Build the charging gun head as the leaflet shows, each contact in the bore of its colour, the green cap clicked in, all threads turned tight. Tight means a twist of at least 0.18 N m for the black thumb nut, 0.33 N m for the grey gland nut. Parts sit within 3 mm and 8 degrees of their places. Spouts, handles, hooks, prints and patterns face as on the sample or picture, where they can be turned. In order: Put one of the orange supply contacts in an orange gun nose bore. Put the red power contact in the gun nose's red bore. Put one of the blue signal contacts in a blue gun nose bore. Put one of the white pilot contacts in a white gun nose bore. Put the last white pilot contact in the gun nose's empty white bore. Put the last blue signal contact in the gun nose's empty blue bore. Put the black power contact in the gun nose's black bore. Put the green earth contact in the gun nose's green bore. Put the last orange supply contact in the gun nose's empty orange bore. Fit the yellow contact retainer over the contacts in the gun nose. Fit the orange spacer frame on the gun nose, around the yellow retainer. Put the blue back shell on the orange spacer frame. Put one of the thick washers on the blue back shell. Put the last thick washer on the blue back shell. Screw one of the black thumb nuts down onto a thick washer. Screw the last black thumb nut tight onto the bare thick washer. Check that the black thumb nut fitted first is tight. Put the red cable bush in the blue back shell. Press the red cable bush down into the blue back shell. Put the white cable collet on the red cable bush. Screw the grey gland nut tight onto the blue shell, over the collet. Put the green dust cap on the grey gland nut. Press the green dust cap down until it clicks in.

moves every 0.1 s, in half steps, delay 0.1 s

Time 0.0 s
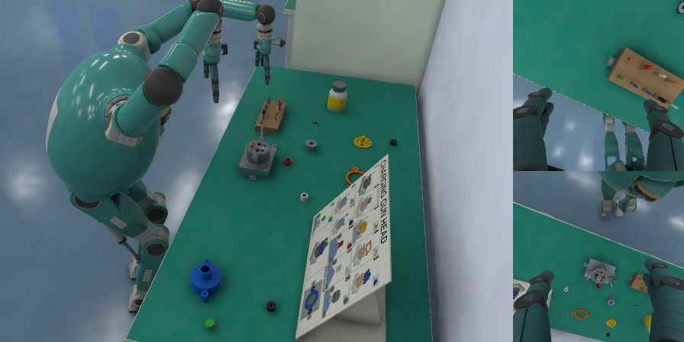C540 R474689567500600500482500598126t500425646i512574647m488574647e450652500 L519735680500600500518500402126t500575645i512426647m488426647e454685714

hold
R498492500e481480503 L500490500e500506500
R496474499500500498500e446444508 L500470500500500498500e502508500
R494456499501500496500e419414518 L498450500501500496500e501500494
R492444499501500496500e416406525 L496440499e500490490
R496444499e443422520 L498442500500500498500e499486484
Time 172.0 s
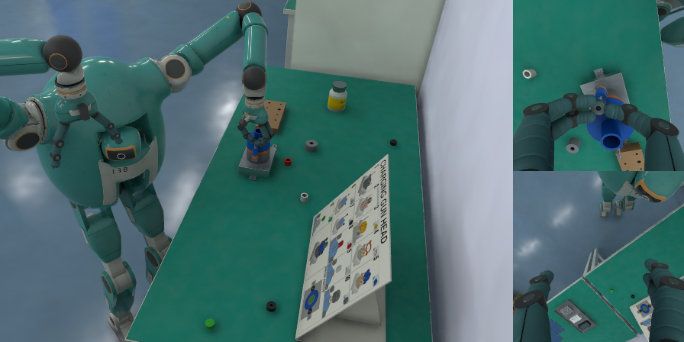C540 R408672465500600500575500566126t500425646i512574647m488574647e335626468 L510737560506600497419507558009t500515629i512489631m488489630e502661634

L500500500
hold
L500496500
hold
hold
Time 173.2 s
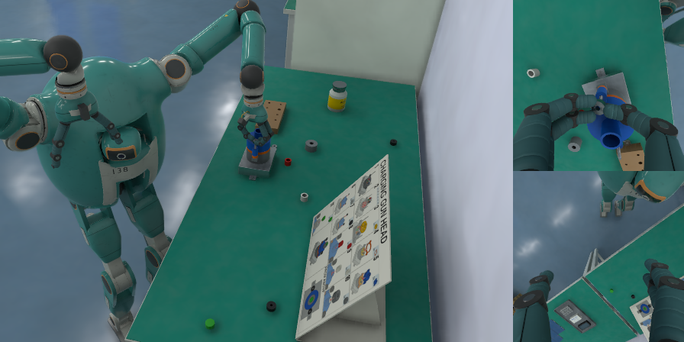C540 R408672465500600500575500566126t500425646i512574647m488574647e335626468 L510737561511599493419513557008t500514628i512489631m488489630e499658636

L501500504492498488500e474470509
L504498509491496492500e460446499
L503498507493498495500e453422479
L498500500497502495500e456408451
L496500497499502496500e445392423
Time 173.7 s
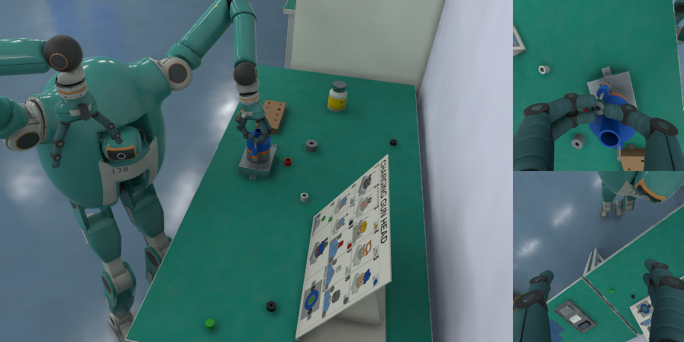C540 R408672466500600500575500566126t500425646i512574647m488574647e335626468 L510736562519597487420523556008t500514628i512489631m488489630e489642633

L499502496499502496500e437392401
L501504496t500496499e457432423
L500504498i500506497m500506497
L502504500498500500500
hold
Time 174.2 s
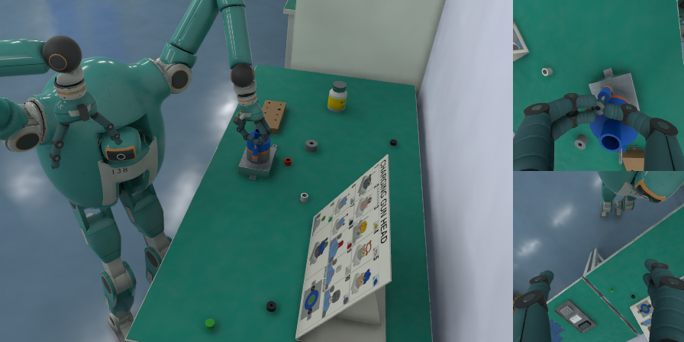C540 R408672465500600500575500566126t500425646i512574647m488574647e335626468 L510737561521597486421525557007t500514628i512490631m488490631e480627618

L500500500
hold
hold
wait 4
L500498500
L500496500
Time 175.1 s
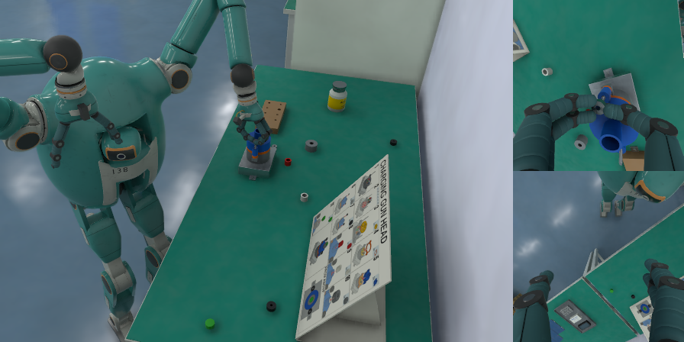C540 R408672465500600500575500566126t500425646i512574647m488574647e335626468 L510737561521597486421525556007t500515629i512490631m488490631e480627618

Le504506511
L498498498
L499500496e510512510
L498504498e512514510
hold
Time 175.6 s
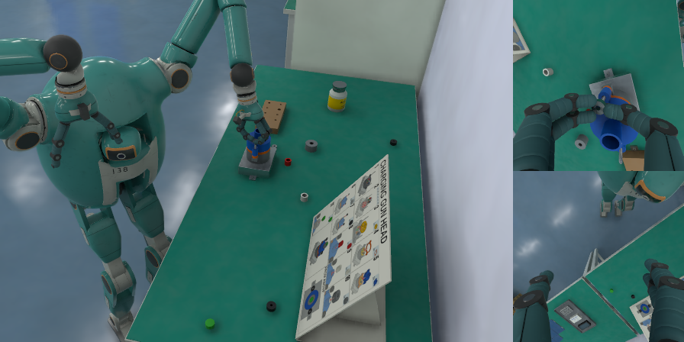C540 R408673465500600500575500566126t500425646i512574647m488574647e335626468 L510737560521597486421525556007t500515629i512490631m488490631e482630620

L500502500
L500504500t500498500i500504497m500504497
L500506500e500496488
L500508500e499492484
L500496498e501504506
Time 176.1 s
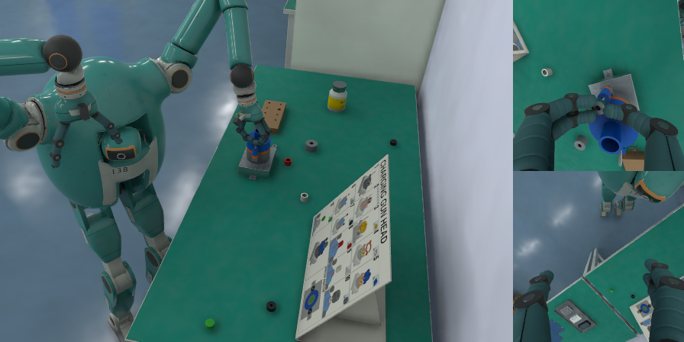C540 R408672465500600500575500566126t500425646i512574647m488574647e335626468 L510738560521597486421525556008t500515629i512490631m488490631e482629619

hold
hold
L500500500
hold
hold
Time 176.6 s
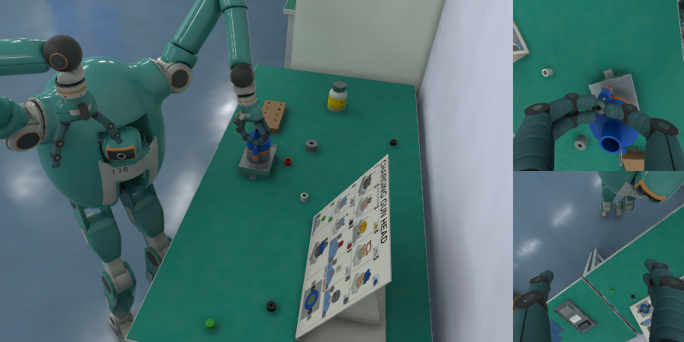C540 R408672465500600500575500566126t500425646i512574647m488574647e335626468 L510737560521597486421525556008t500516630i512490630m488490630e482630621

hold
L500496498e504508509
L500496500e507512516
L502498500t500496498e507514518
L504500503i500503498m500504498e509514516
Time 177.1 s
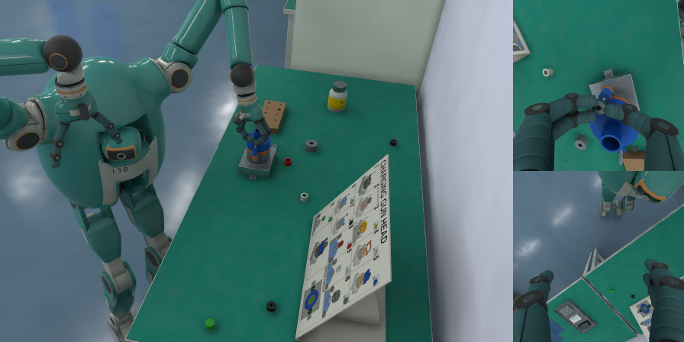C540 R408672465500600500575500566126t500425646i512574647m488574647e335626468 L510736560521597486421525556008t500516630i512490630m488490630e483632623

L502504500e510516512
L502502500e508512510
L500506500e509512506
L500498500i500505498m500505497e498498500
hold
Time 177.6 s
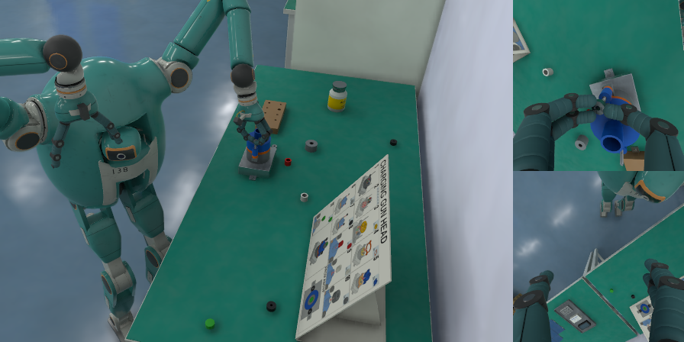C540 R408673465500600500575500566126t500425646i512574647m488574647e335626468 L510737560521597486421525556008t500514628i512489631m488490631e485634625

Li500505497
hold
hold
hold
hold
L500498500e502506509
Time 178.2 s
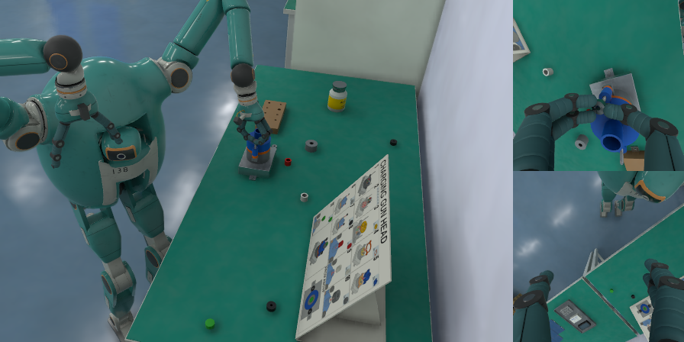C540 R408672465500600500575500566126t500425646i512574647m488574647e335626468 L510737560521597486421525556008t500515628i512490631m488490631e485634625

L500496500e501506508
Le493490493
L498500500e486478479
Le489482480
L498504500
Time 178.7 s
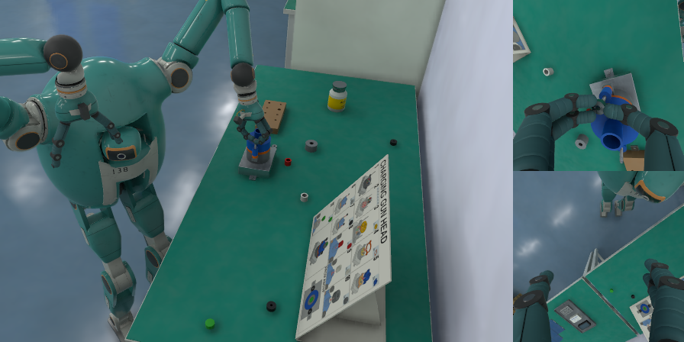C540 R408673465500600500575500566126t500425646i512574647m488574647e335627468 L510736560521597486421525556008t500515628i512490631m488490631e483632623

Le498494491
L500506502
L500504500e498494489
L500504500e498494489
L500504500e498494489
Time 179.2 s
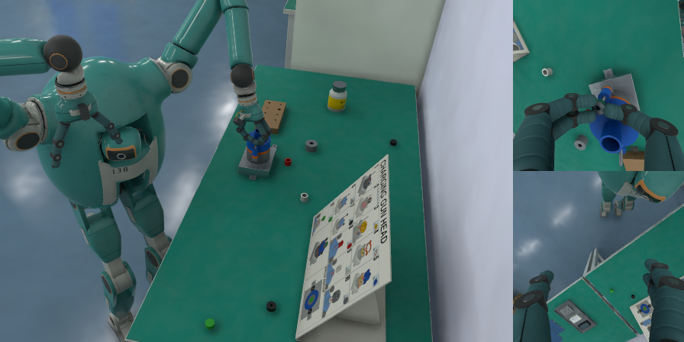C540 R408673465500600500575500566126t500425646i512574647m488574647e335626468 L510737560521597486421525556008t500515628i512490631m488490631e482630621

L500504500e500496490
L500508500e501494486
L500510500e501494484
L500510498e503496482
L502510498e503496482
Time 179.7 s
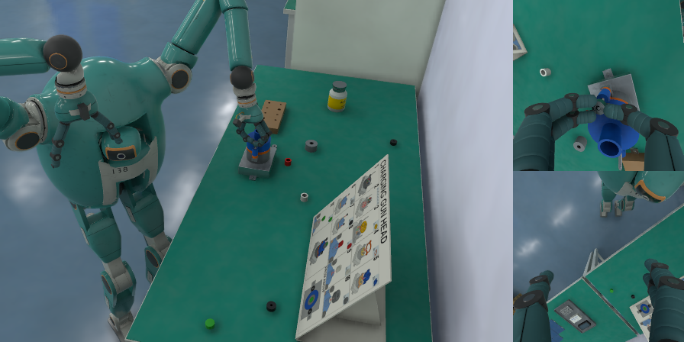C540 R408673465500600500575500566126t500425646i512574647m488574647e335626468 L510739560521597486421525557008t500515629i512490631m488490631e483628617

L502510500m500506496e501494482
L502510500t500496499i500505497e503496482
L502510498e506500487
L500510498e508502491
L500508500e505502495
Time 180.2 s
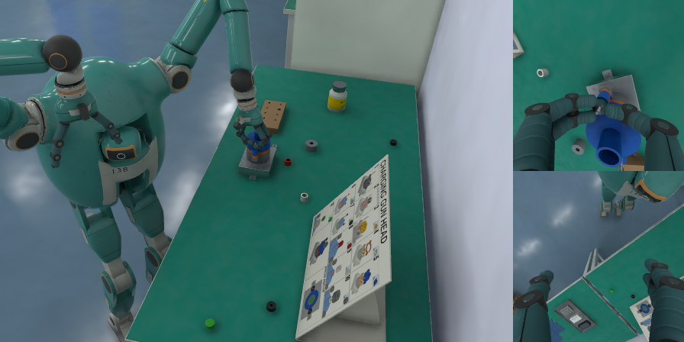C540 R408673465500600500575500566126t500425646i512574647m488574647e335626468 L510742560521597486422525557008t500515629i512490630m488490630e484628613

L500504500e503502496
L502504500t500496499i500504497e503502496
L502504500t500497500i500503498m500504497
L500500500i500504498
Lt500496500m500505497
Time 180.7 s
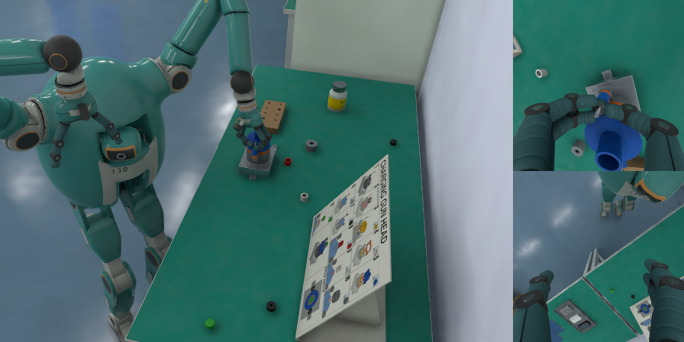C540 R408673465500600500575500566126t500425646i512574647m488574647e335626468 L510743560521597486421525557008t500515629i512490630m488490630e484628613

Lt500496499
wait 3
Lt500497499i500503498m500504498
Lt500499499i500501499m500501499
Lt500501500i500499500m500499500
Lt500502500i500498500m500498500
Lt500504500i500496500m500496500
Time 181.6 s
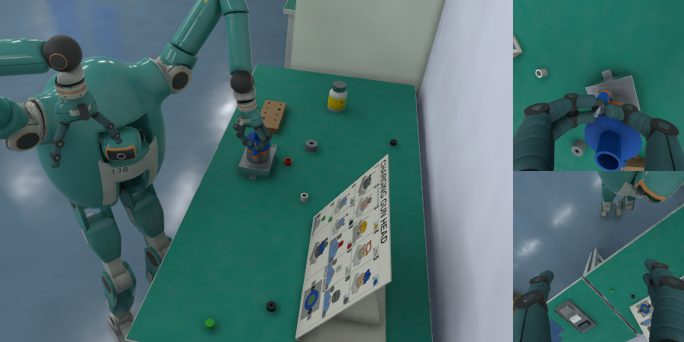C540 R408672465500600500575500566126t500425646i512574647m488574647e335626468 L510743560521597486421525557009t500516629i512489630m488489630e484628613

Lt500505500i500495500m500495500
Lt500511501i500488500m500488500
Lt500507501i500490500m500490500
Lt500504500
hold
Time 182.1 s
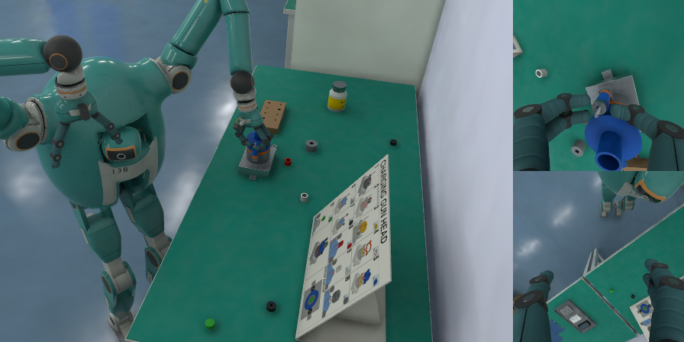C540 R408672465500600500575500566126t500425646i512574647m488574647e335626468 L510743560521597486421525557029t500526630i512479631m488479630e484628613

Lt500499500
hold
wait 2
L500488500e497504518
L500472500e493508539
L500458500e488516557
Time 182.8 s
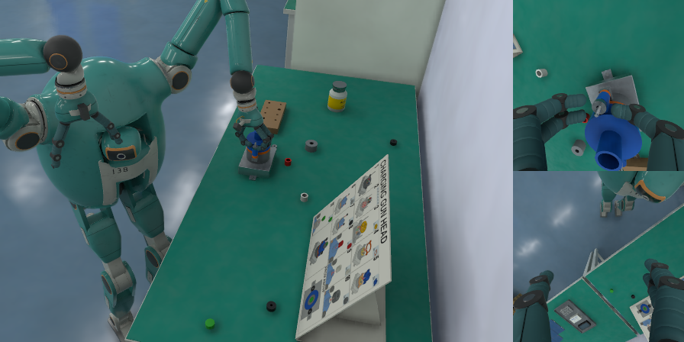C540 R408672465500600500575500566126t500425646i512574647m488574647e335626468 L510741560521597486421525557031t500525630i512477631m488477630e483628617

L500450500e487520563
L500460500e491520547
L500474500e495512528
L500490500e498506510
hold
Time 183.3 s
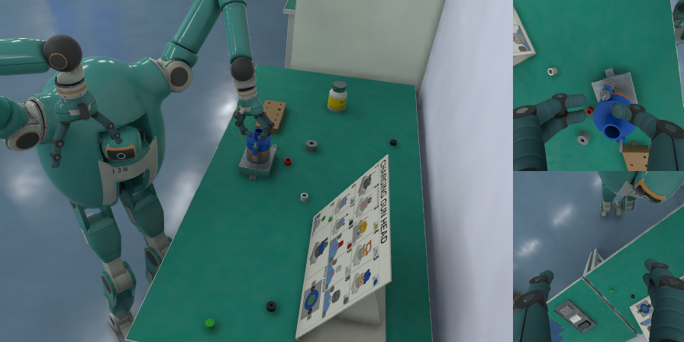C540 R408672465500600500575500566126t500425646i512574647m488574647e335626468 L510731560521597486421525556031t500525630i512477631m488477630e481632627

hold
hold
Lt500502502i500498502m500498502
Lt500512511i500487511m500487511
Lt500528517i500469517m500469517
Lt500541514i500461514m500461514
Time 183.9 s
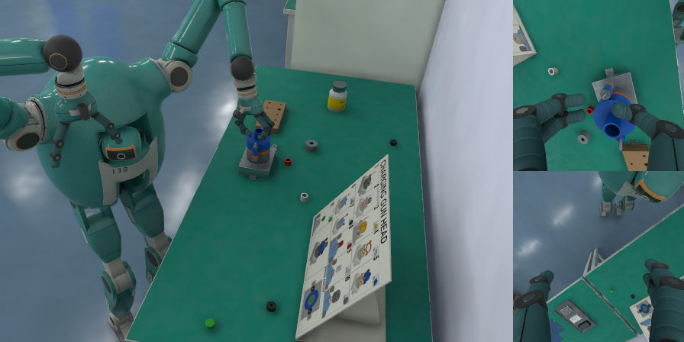C540 R408672465500600500575500566126t500425646i512574647m488574647e335626468 L510731560521597486421525556043t500531636i512470637m488470637e481632627

Lt500538506i500466507m500465507
Li500480501m500480501
Lt500512498i500487499m500487499
Lm500494499
Li500496499
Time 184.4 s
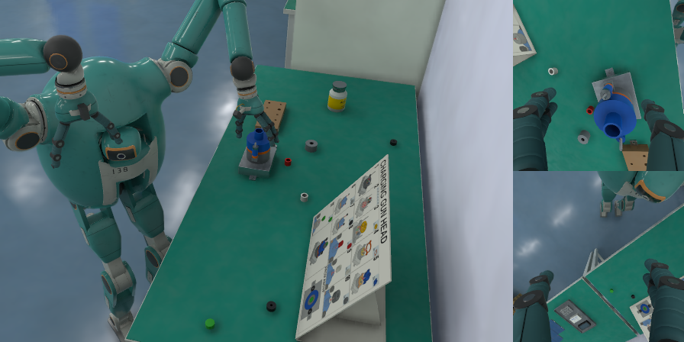C540 R408672465500600500575500566126t500425646i512574647m488574647e335626468 L510731560521597486421525556126t500574646i512428647m488428647e481632627

hold
L500490502
L502474502e493512525
L512464512500494500500e491520539
L525464531502482502500e487520540
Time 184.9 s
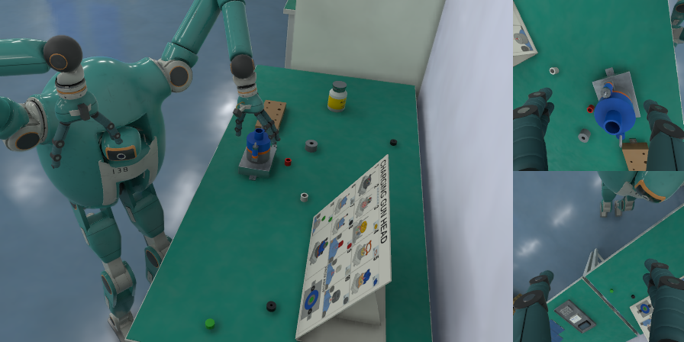C540 R408673465500600500575500566126t500425646i512574647m488574647e335626468 L510727561521597486421525556126t500575645i512426647m488426647e479634632

L534474547503470505500t500491500i500508500m500508500e485518536
L537490554503464505500t500488500i500512500m500512500e492520531
L541502556502462502500t500488500i500511500e497522528
L543504557502462502500t500491499i500510499m500510499e499522526
L541504556503460505500t500493500i500511500m500510500e499516516
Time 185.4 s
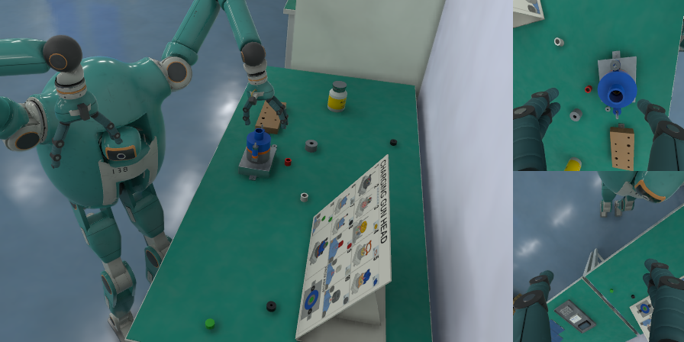C540 R408672465500600500575500566126t500425646i512574647m488574647e335626468 L520723574521598494407522530108t500563646i512438647m488438647e477640641

L541504554503460505500t500494500i500511500m500511500e495504505
L541504554502462502500t500494500i500512500m500511500e490496500
L541502556502462502500t500494500i500511500m500511500
L542502559500462502500t500493500i500511500m500511500
L543504557499462504500t500492500i500512500m500511500
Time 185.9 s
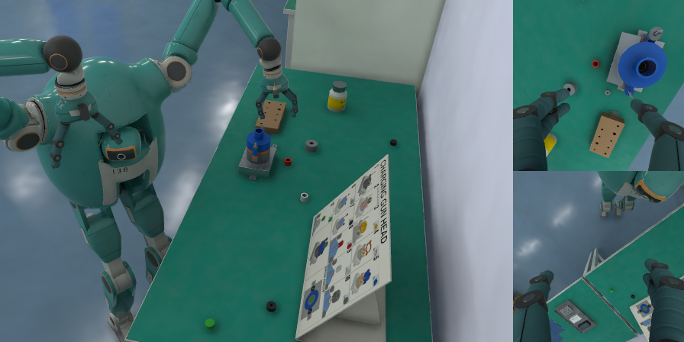C540 R408672465500600500575500566126t500425646i512574647m488574647e335626468 L531724590518598502402518495083t500554646i512454647m488453647e475640641

L541504556499460504500t500492500i500512500m500512500
L541504556501460504500t500491500i500512500m500512500
L543504557500462502500t500491500i500512500m500512500
L543504557500462502500t500491500i500512500m500512500
L543502557500462502500t500489500i500506500m500506500
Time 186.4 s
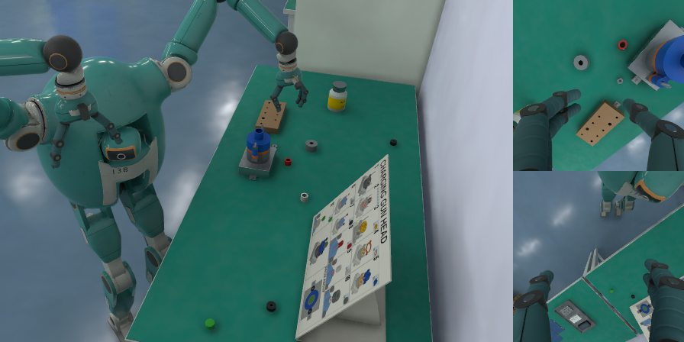C540 R408672465500600500575500566126t500425646i512574647m488574647e335626468 L542725605513599506410515460054t500541646i512470647m488470647e478640640

L543504557499462504500t500488500i500505500m500506500
L541506556497462504500t500488500i500503500
L541504556498462502500t500499499m500502499
L540504558500460502500t500496499i500505499m500505499
L540504558498462502500t500499500i500501500m500501500
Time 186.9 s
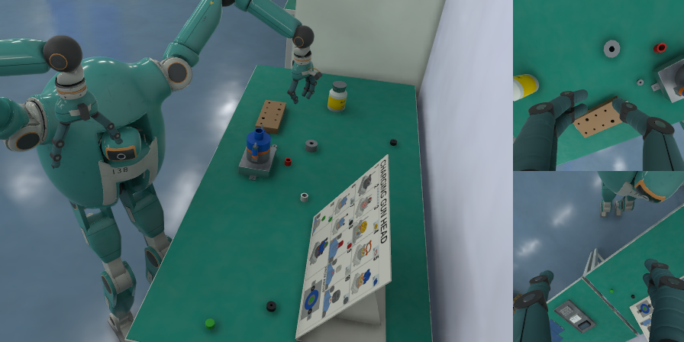C540 R408672465500600500575500566126t500425646i512574647m488574647e335626468 L553726621507599508430511430034t500529645i512477647m488477647e484644639

L533506553498462502500t500493499i500503499m500504499
L521508542498462502500t500491498i500505498m500505498
L499508516498462502500t500500501i500499500m500499500
L473504481498462502500t500498500i500501500m500501500
L457500456498460502500t500502501i500496501m500496501
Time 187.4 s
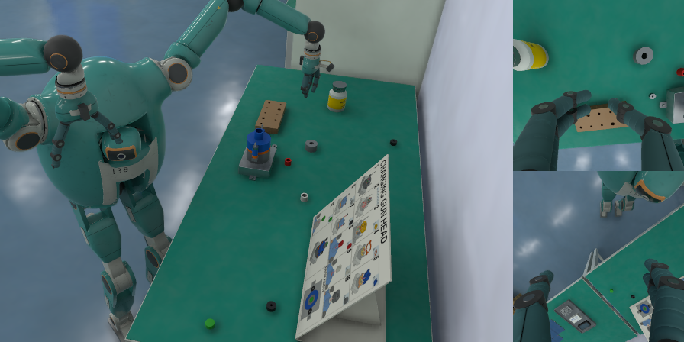C540 R408672465500600500575500566126t500425646i512574647m488574647e335626468 L558728630502600507459507409025t500523645i512481646m488481645e486646638

L453500447498462502500
L453500445496462501500
L453500447496460501500
L455500447496460499500
L455500447496462499500e483482495
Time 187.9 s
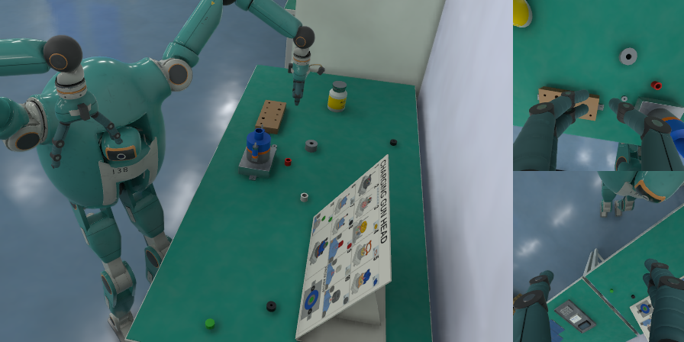C540 R408672465500600500575500566126t500425646i512574647m488574647e335626468 L545728616500600504494504400028t500524645i512478646m488478646e481639636

L455500447496462501500e483492505
L455498447496460501500e485492503
L456502449496462499500e487486496
L462508454496466499500
L472518466498476500500
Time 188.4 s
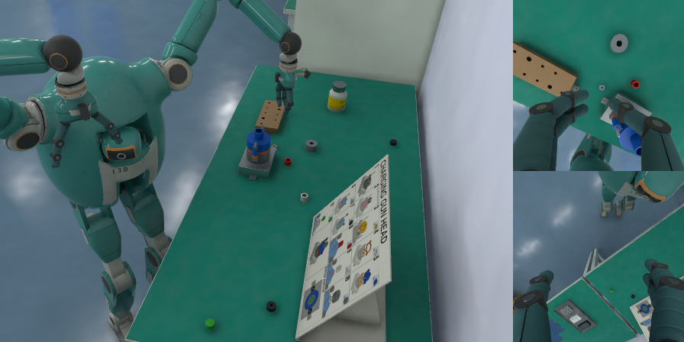C540 R408672465500600500575500566126t500425646i512574647m488574647e335626468 L532729601500600500532500405028t500524645i512478646m488478646e477635635

L483526481
L494522491500496502500
L498512498
hold
hold
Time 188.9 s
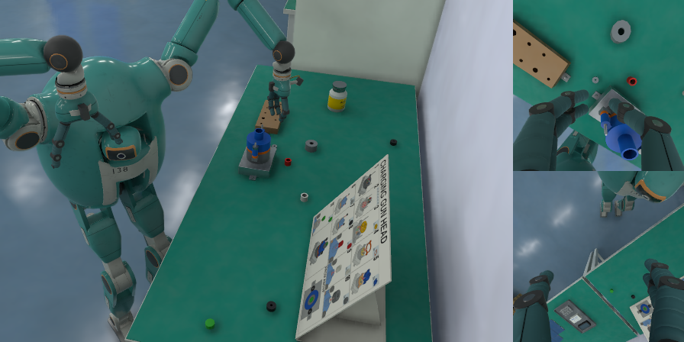C540 R408673465500600500575500566126t500425646i512574647m488574647e335626468 L530733598500600500537500407028t500524645i512478646m488478646e479635634

hold
hold
L505504505500498500500
L513510508500496500500
L522522514500490500500
L527536517500484500500
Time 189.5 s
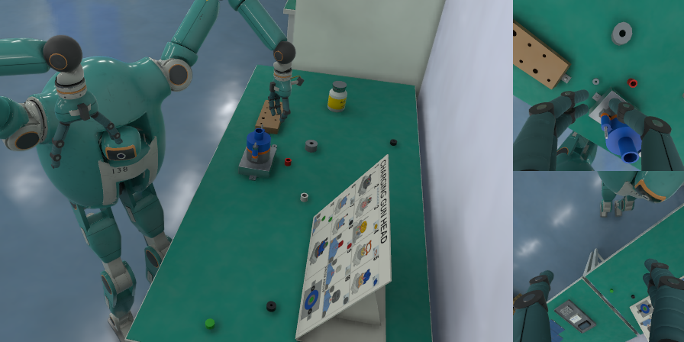C540 R408672465500600500575500566126t500425646i512574647m488574647e335626468 L532735599500600500541500409028t500524645i512478646m488478646e481637634

L524550523500480502500
L516560521500478502500
L495570505500476500500
L478572486500474498500
L475556479500480498500
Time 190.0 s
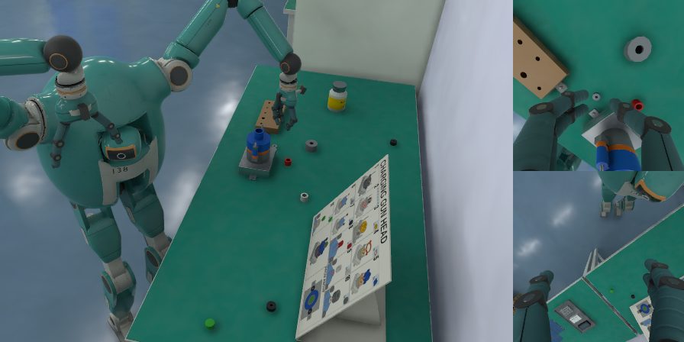C540 R408672465500600500575500566126t500425646i512574647m488574647e335626468 L534752602499600499559500419028t500524645i512478646m488478646e490643633

L482538485500486498500e520498471
L486528487500488498500e520482447
L488526490500490498500e521482439
L492520490500492500500e517486452
L495512495500496500500e512496470
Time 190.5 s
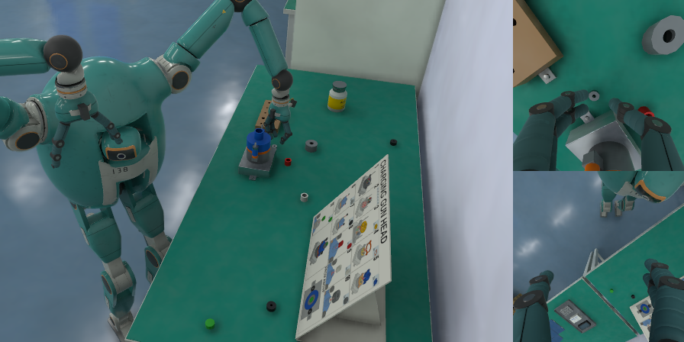C540 R408672465500600500575500566126t500425646i512574647m488574647e335626468 L530760598500600500567500426028t500524645i512478646m488478646e495641621

L498504500
hold
hold
hold
L500502502
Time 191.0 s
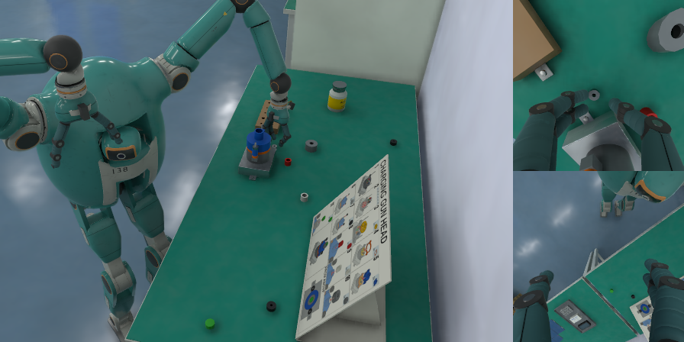C540 R408672465500600500575500566126t500425646i512574647m488574647e335626468 L530761598500600500568499426028t500524645i512478646m488478646e495640620

L501508508
L499516514
L500520512
L499522506
L500518502
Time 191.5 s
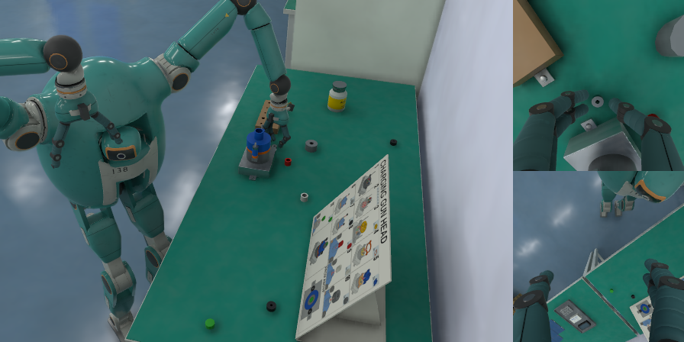C540 R408672465500600500575500566126t500425646i512574647m488574647e335626468 L530765600500600500567500426028t500524645i512478646m488478646e497643621

L500512500
L500506500
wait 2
Lt500496501i500504501m500504501
hold
Lt500496500
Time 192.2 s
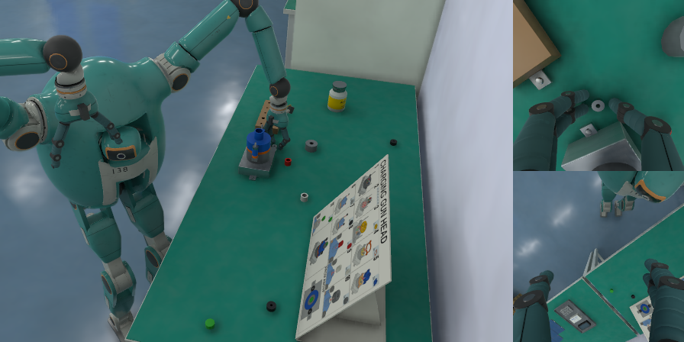C540 R408672465500600500575500566126t500425646i512574647m488574647e335626468 L530767600500600500568500426026t500522645i512479646m488479647e498644621

Lt500494500i500505500m500506500
Lt500494500i500506500m500506500
L500500498m500506500
Lt500495500i500505500m500506500
Lt500499500i500506500m500501500
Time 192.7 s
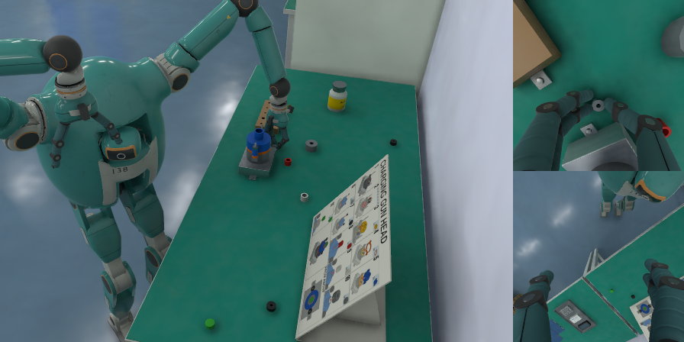C540 R408673465500600500575500566126t500425646i512574647m488574647e335626468 L530766600500600500567500426013t500516646i512486647m488485647e498644621

L500502500
Li500506500m500500499
Li500506499
Lt500497499i500501499m500503499
Lt500494497i500502498m500506498
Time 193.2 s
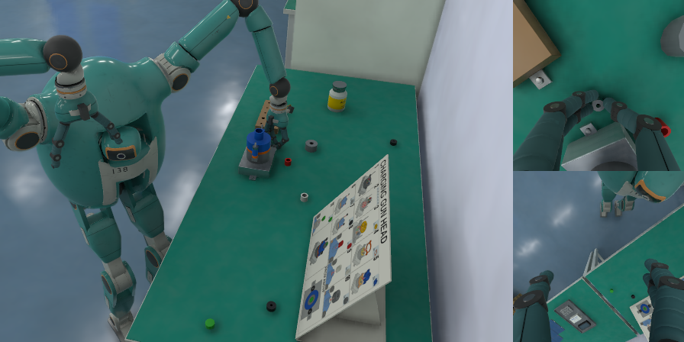C540 R408672465500600500575500566126t500425646i512574647m488574647e335626468 L530766600500600500567499426009t500515646i512493647m488485647e498644621

L500500500t500493498i500501499m500507498
Lt500494498i500502499
hold
Lm500507498
hold
hold
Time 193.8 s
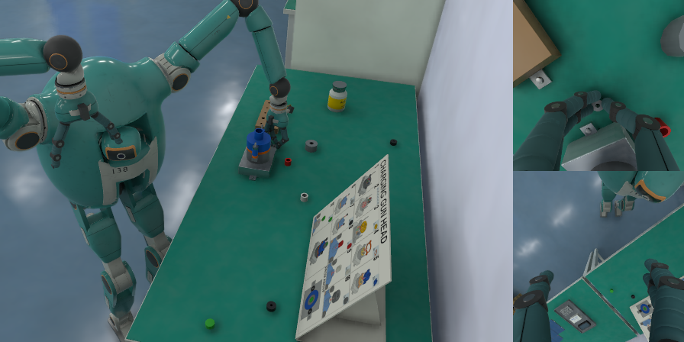C540 R408672465500600500575500566126t500425646i512574647m488574647e335626468 L530766600500600500567500426005t500513645i512495645m488486647e498644621

L508500503500502500500e503502496
L515502505500506500500
L527502507500514500500
L537500511500520500500
L545502512500524500500
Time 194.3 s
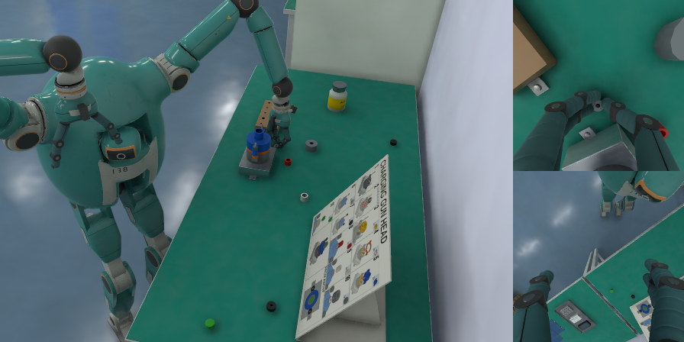C540 R408672465500600500575500566126t500425646i512574647m488574647e335626468 L535766602500600500560500420005t500513645i512495645m488486647e499646623

L545502508500528500500
L537500499500530500500
L524500490500530498500
L505500485500528498500
L491500484500528500500
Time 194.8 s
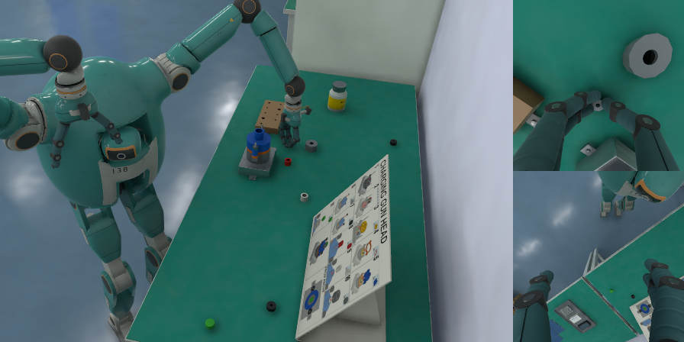C540 R408672465500600500575500566126t500425646i512574647m488574647e335626468 L543766601500600500539500408005t500513645i512495645m488486647e501652627

L487500496500524500500
L491500506500518500500
L490500508500512500500
L489500502500506500500
L492500499500502500500
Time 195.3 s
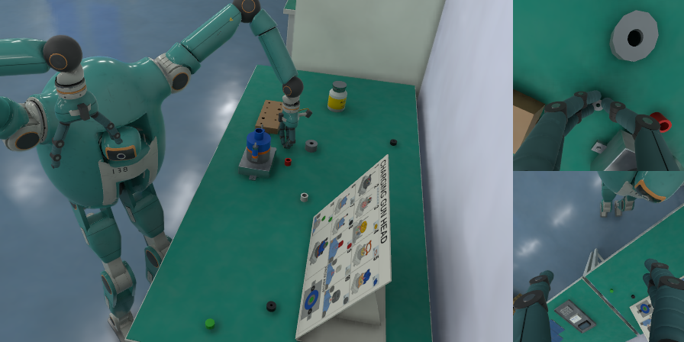C540 R408672465500600500575500566126t500425646i512574647m488574647e335626468 L540766601500600500523500403004t500512645i512495645m488487647e500650627

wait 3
Lt500499500m500503499
Lt500501500m500500501
Lt500502500i500498500m500498500
Lt500503500i500497500m500497500
Lt500504500i500495500m500496499
